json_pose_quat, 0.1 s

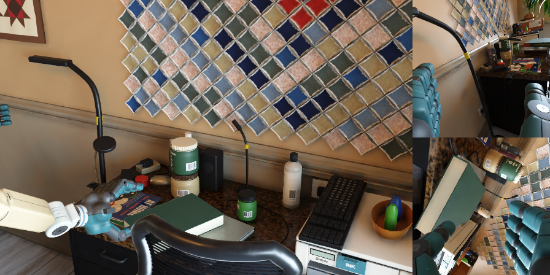R 318 -576 972, 93 -19 -32, 37 37 85, 96, tips 0 -62 181, 43 60 184, 14 60 184, -14 60 184, -43 60 184. L 586 353 996, 52 -85 -7, -85 -49 -21, 156, tips 0 97 180, 43 -93 183, 14 -93 183, -14 -93 183, -43 -93 183. Camera -656 -1390 1716, 81 45 -38, 48 -88 -1
{"right": {"position": [0.318, -0.576, 0.972], "rotation": [0.522, 0.498, 0.643, 0.258], "gripper": 0.096, "thumb": [0.000, -0.062, 0.181], "index": [0.043, 0.060, 0.184], "middle": [0.014, 0.060, 0.184], "ring": [-0.014, 0.060, 0.184], "little": [-0.043, 0.060, 0.184]}, "left": {"position": [0.586, 0.353, 0.996], "rotation": [0.271, 0.596, -0.425, 0.625], "gripper": 0.156, "thumb": [0.000, 0.097, 0.180], "index": [0.043, -0.093, 0.183], "middle": [0.014, -0.093, 0.183], "ring": [-0.014, -0.093, 0.183], "little": [-0.043, -0.093, 0.183]}}

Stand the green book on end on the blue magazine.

{"right": {"position": [0.309, -0.567, 0.958], "rotation": [0.546, 0.541, 0.582, 0.265], "gripper": 0.094, "thumb": [0.000, -0.063, 0.181], "index": [0.043, 0.059, 0.184], "middle": [0.014, 0.059, 0.184], "ring": [-0.014, 0.059, 0.184], "little": [-0.043, 0.059, 0.184]}}
